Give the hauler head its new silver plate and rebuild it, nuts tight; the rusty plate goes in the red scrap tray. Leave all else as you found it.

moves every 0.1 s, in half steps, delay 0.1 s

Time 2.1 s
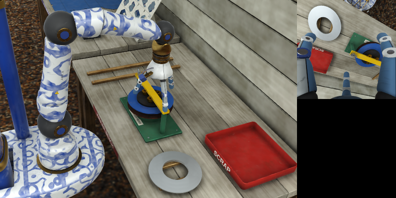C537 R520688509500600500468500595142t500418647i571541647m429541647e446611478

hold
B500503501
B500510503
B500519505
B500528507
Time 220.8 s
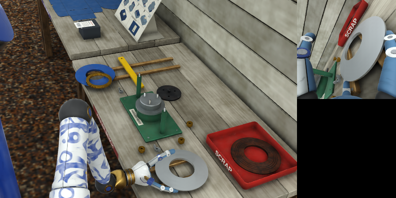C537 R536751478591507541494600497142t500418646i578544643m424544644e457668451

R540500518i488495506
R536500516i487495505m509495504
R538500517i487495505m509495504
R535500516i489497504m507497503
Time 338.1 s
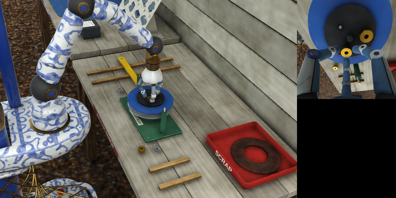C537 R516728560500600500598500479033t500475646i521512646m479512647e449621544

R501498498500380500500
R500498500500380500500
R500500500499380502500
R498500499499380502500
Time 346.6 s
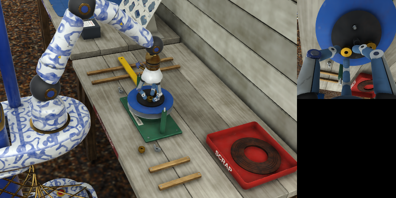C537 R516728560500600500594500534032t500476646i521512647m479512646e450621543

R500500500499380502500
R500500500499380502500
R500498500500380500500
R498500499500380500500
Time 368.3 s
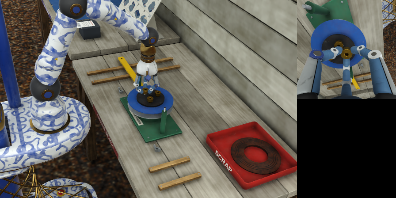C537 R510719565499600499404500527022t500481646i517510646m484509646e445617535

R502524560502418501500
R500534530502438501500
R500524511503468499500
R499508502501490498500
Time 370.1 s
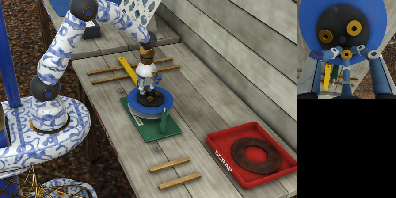C537 R510730573500600500400500494022t500481646i517509646m484509646e452621539

R500502500500622500500
R500502500500624500500
R500502500500624500500e489502526
R500502500500622500500
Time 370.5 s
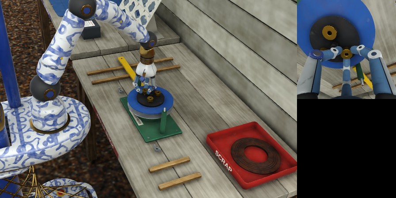C537 R510730573500600500431500573022t500480646i517509646m484510646e450621543

R500502500500622500500
R500502500500622500500
R500502500500622500500
R500502500500624500500
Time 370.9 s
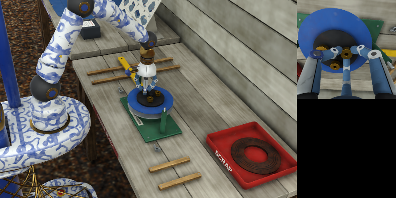C537 R510730573500600500512500599022t500480646i517509646m484510646e448622548

R500502500500624500500e488506527
R499502502500622500500
R499502502500622500500
R500502500500622500500
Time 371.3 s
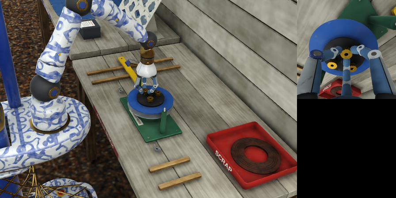C537 R510730573499600499585501553022t500480646i517509646m484510646e445623553

R500502500500622500500
R499502502501624498500e485510535
R499502502501624498500
R499502502500622500500i484493492m513490492
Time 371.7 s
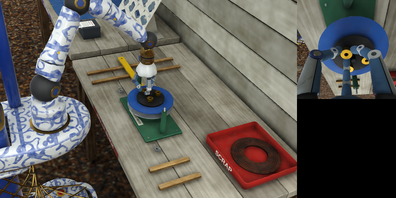C537 R510730573499600500595500467022t500480646i517509646m484510646e443624558

R499502502500622500500
R499500502500622500500
R500502500500622500500e484524541
R502502501500622500500
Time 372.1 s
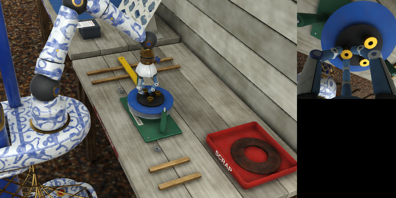C537 R510730573499600500524500403022t500481645i517510646m484509646e439628567

R499500502500622500500
R500502500500622500500
R500500500500614500500
R499500502498572499500
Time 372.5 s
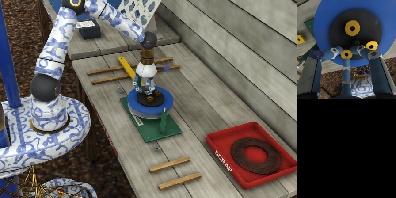C537 R510730573499600500449500414022t500481646i516510646m483509646e437632573

hold
R502500501500504500500
hold
hold
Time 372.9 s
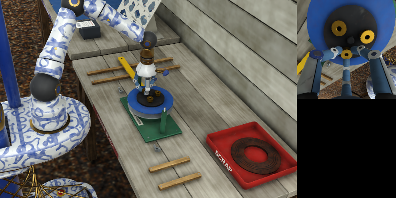C537 R510730573499600500424499435022t500481645i516510646m483509646e436635576

R500500500500498500500t500509497i489493495m511493495
Rt500503499i496498499m504498499
R500502500500496500500t500499500i501500500m499500500
R500500500500488500500i501501500m499501500
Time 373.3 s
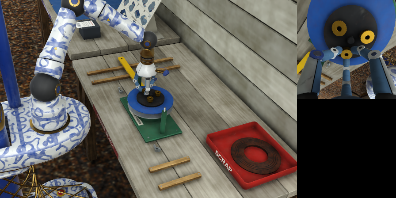C537 R510730573499600500425499434024t500480646i517510646m483510646e436634576

R500494500500448500500t500498500i501501500m499501500
R500490500500406500500i501501500m499501500e507476470
R501490498500384500500i501500499e509474465
R501496498500380500500m499501499
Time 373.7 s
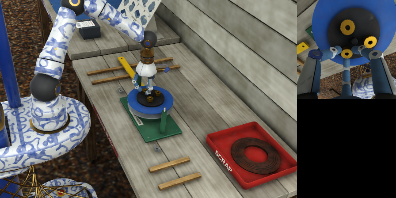C537 R510729573499600500453499412027t500478646i518512647m481511647e436632573

R500498500500380500500i501500500
R500500500500380500500t500499500i502500500m499501500
R500500500500380500500i502501501m498501501
R501500498499380502500t500498501
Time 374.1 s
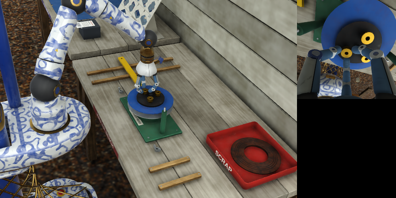C537 R510729573500600499538500408029t500478646i519512646m480511646e439627564

R501498498499380502500
R500498500502380501500e512490473
R500500500502380501500
R500500500500380500500
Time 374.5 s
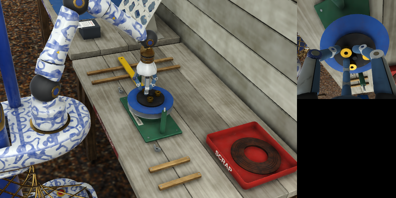C537 R510728573500600500596500471032t500476647i521512647m479512647e442624557

R500500500500380500500
R498500499500380500500
R500500500500380500500
R502498501500380500500
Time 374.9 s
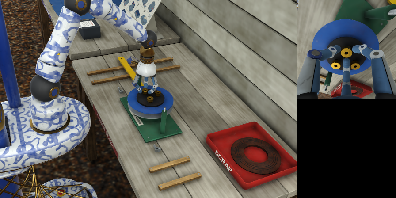C537 R510729573500600500583500555033t500476647i521512647m479512647e445622552

R500500500499380502500
R500500500499380502500e508498486
R500500500500380500500
R500500500500380500500
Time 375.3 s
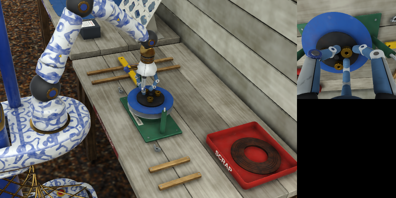C537 R510728573499600500510501599033t500476647i521512647m479512647e447621547

R501500498500380500500
R500500500500380500500
R498500499500380500500
R500500500500380500500t500498500
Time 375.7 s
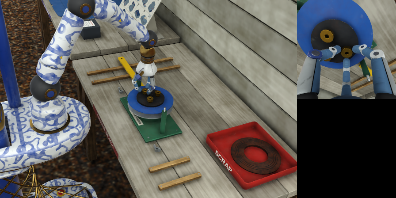C537 R510728573499600499430500571032t500477647i521512647m479512647e449621543

R500504500500380500500
R500508500500388500500e509502489
R501506498500428500500
R500500500
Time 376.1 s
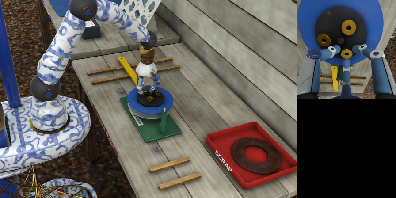C537 R510730573500600499401500486033t500475647i521512647m479512647e452621539

hold
hold
Rt500503500i498498500m503499500
R500500500500502500500t500505500i496497500m505498500
R500500500500504500500t500505500i496497500m505497500
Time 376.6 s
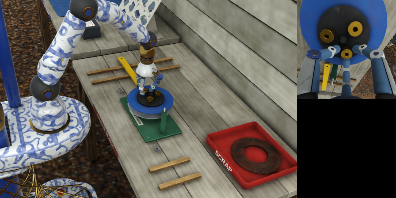C537 R510729573500600499402500481032t500475647i521512647m479512647e452621539

Rt500505500i496497500m505497500
R501500498500504500500t500505500i499500500m500500499
R501500498500512500500t500504498i493497497m507496497
R500500500500552500500t500508495i487493493m513492493
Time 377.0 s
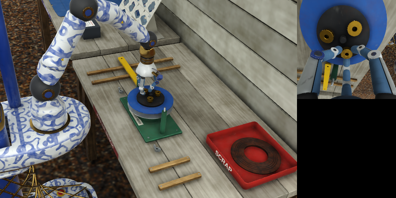C537 R510729573500600499401500484025t500480647i518510647m482511647e452621539

R500500500500594500500t500512493i483490490m519488489
R500500500500616500500m518489490
R500498500500620500500t500511495i483492492m517489491
R500498500500620500500m516489491
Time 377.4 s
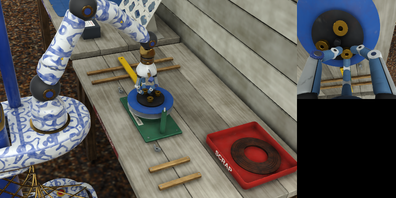C537 R510730573499600499408500540022t500481646i517509646m484510646e451621542

R500498500500620500500i483493491e488500523
R500498500500620500500
R500498500500620500500
R501498498500620500500
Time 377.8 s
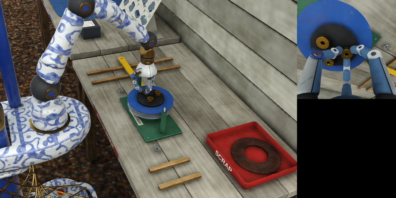C537 R510730573499600500472500596022t500481646i517509646m484510646e448621546

R500498500500620500500
R500498500500620500500
R500498500500622500500e485506528
R500498500498620499500
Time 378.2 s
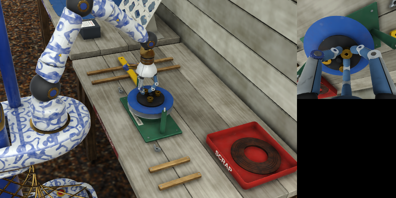C537 R510730573499600500556500583022t500481646i517508646m484510646e446622550

R501498498498620499500i482494491
R501498498500620500500
R501498498500620500500i484495493m513490493
R500498500500620500500t500512495i482495492m515489492
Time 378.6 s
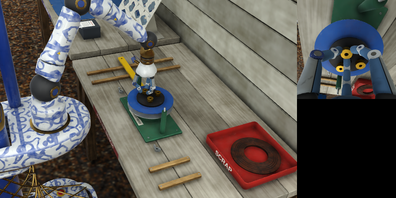C537 R510730573499600500600501498022t500481646i517508646m484510646e443624557

R500498500501622498500m515490491e484512532
R501498498501620498500
R501498498500620500500m516490491
R501498498500620500500
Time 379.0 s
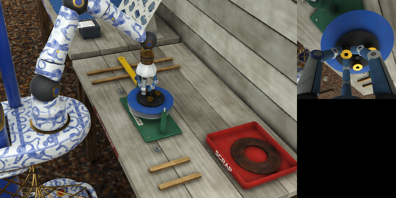C537 R510730573500600500570500429022t500481646i516509646m483509647e441626562

R501498498498620499500
R500498500498620499500e484524541
R500498500500620500500
R500498500500620500500
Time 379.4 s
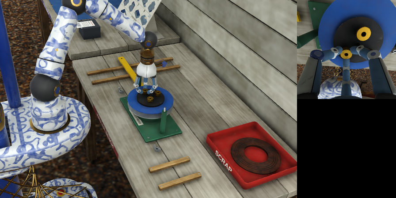C537 R510730573499600500479499402022t500481646i516509646m483509647e437631572

R501498498500612500500
R500498500500572500500
R500498500500528500500
Ri484493491m518491490
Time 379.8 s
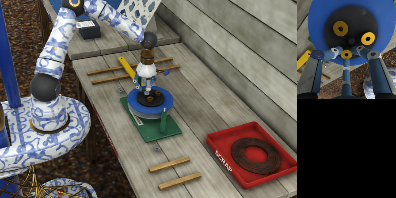C537 R510730573499600500426499433022t500481646i516510646m482509647e436635576

hold
hold
Rt500509495i487494493m515492492
Rt500507497i489495495m512493494
R501496498m513493494
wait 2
Rt500506497i492496496m510495495
R500496500500498500500t500502499i497499499m504498499
R500496500500496500500t500499500i501500500m499500500
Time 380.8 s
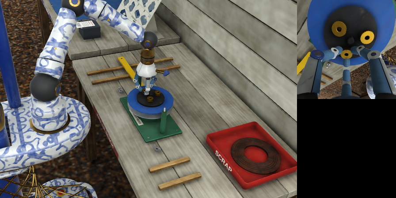C537 R510730573499600500424499435023t500481646i516510646m482510647e436635576

R500496500500488500500t500499500i501501500m499501500e497500501
R500494500500448500500t500498500i501501500m499501500
R500492500500406500500t500498500i502501500m499501500
R501492498500386500500t500497500i503501500m498501500
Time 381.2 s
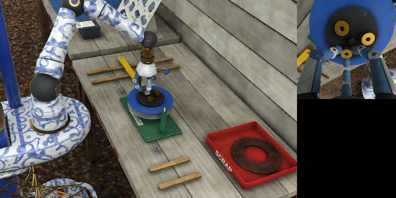C537 R510729573499600500436499423027t500479646i518511647m480511647e436634575

R500496500500380500500
R500498500500380500500m499501499
R498500499500380500500t500499500e513480466
R498500499500380500500i501500500
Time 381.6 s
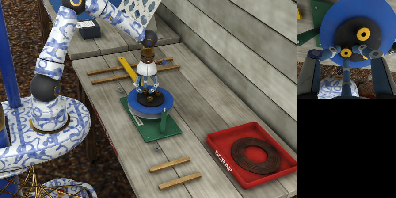C537 R510728573500600499517499401032t500476646i520512647m479512647e439628566

R500500500500380500500
R500498500502380501500
R500498500501380503500
R500500500499380502500e512492477
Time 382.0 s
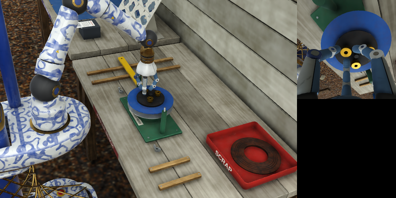C537 R510728573500600500587500450033t500476646i521512647m479513647e441624559

R500500500500380500500
R500500500500378500500
R501498498500380500500
R500500500500380500500
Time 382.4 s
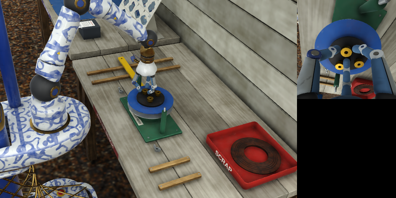C537 R510728573500600500593501536033t500476646i521512647m479513647e444622554

R500500500500380500500
R500500500500380500500
R500500500500380500500e509500484
R500500500500380500500
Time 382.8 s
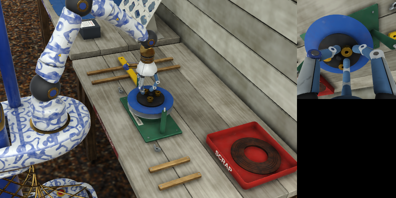C537 R510728573500600500532500595033t500476646i521512647m479513647e447621548

R500498500500378500500
R501498498500380500500
R500500500500380500500
R500500500500380500500
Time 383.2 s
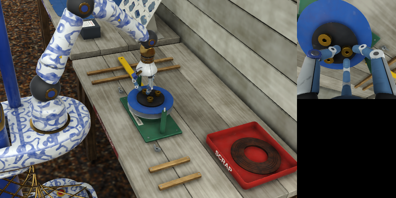C537 R510728573500600500447500585033t500476646i521512647m479513647e448621544

R500500500500380500500
R500506500500380500500e509502489
R500510500500388500500
R498506499500428500500
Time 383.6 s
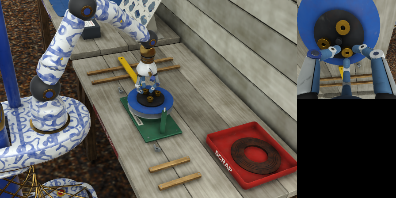C537 R510729573500600500401500513033t500476646i521512647m479513647e451621541

R498502499500472500500
R500500500
hold
hold
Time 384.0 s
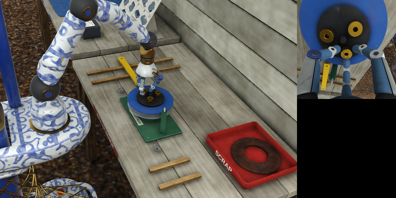C537 R510730573499600500402499480033t500476646i521512647m479513647e452621540

hold
R500498500500502500500t500505500i495497500m504497500
R500498500500504500500
R500500500500504500500t500505500i495497500m504497500
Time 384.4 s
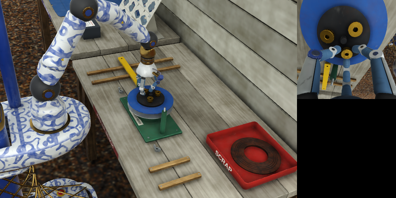C537 R510729573499600500402499482027t500479646i518510647m481511647e452621540

R500500500500504500500t500505500i499499500m501500500
Rt500501500i497499499m502499499
R500500500500510500500t500505497i491495495m509495496
R498500499500550500500t500509495i484491492m515491493
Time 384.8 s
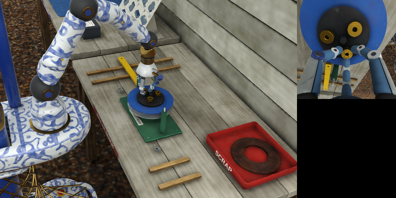C537 R510729573499600500401499486024t500481647i518510647m482511647e452621540

R500500500500594500500t500512494i482490490m517489491
R500500500500616500500m516490491
R500500500500620500500i482492491
R502498501500620500500
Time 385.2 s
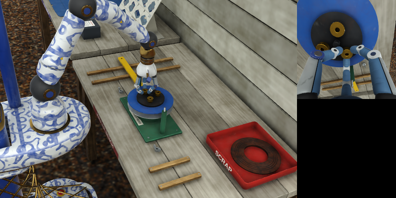C537 R510730573499600500413499549022t500482646i517508646m483510646e450621542

R502498501500620500500
R502498501500622500500e488502527
R502500501500620500500
R502498501500620500500
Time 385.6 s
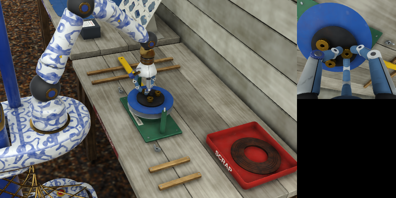C537 R510730573499600500494500600022t500482646i517508647m483510646e448622548

R502498501500620500500
R502500501500620500500
R503498499498620499500
R503498499498622499500
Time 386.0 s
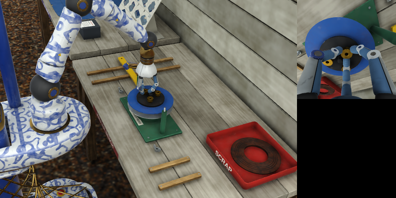C537 R509730573499600500565500576022t500481646i517508647m483510646e446622551

R503498499500622500500i481494490m515491492e487508529
R503498499501620498500
R503498499500620500500
R503498499500620500500
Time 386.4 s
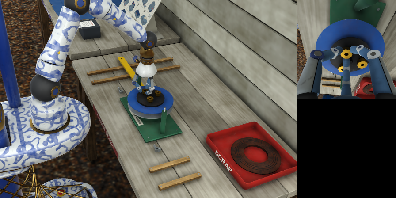C537 R510730573499600500600501498022t500481646i517508646m483509646e443624556

R503498497500622500500
R501498498498622499500e484516537
R501498498498620499500
R502498496499620497500
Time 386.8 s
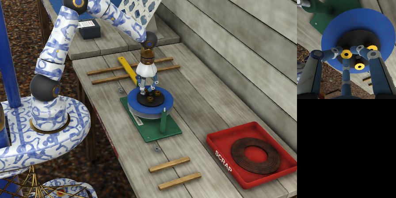C537 R510730574499600500562500421022t500481646i516509646m482509646e441626563

R502498496501620498500
R501498498500620500500t500513494i483493491e486524542
R501498498500620500500
R501498498498620499500
